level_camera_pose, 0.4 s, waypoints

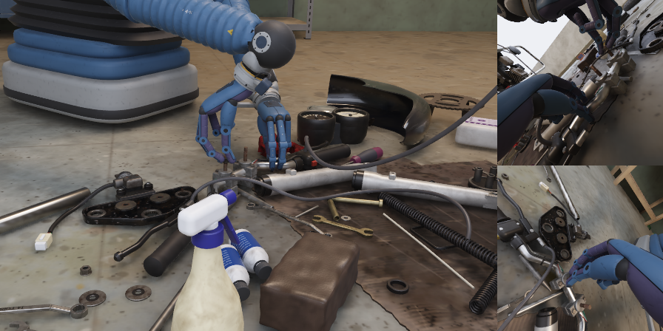R -37 351 945, 8 100 0, -98 7 18, 7, tips 15 28 144, 23 48 140, 7 52 143, -9 36 57. L 66 408 1050, 11 90 -42, -23 44 87, 19, tips 14 -24 145, 24 -58 142, 7 -58 143, -9 -35 58. Camera 442, 1 37 93, 100 -3 0
R491588486508600500402507518007t500500500i500500500m500500500r500500500 L517602513511590458477544587019t500500500i500500500m500500500r500500500

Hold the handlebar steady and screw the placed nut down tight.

R491588486508600504403509478011t500498500i500502500m500502500 L516602512511590458477544587004t502476498i497514494m499512494r500499501
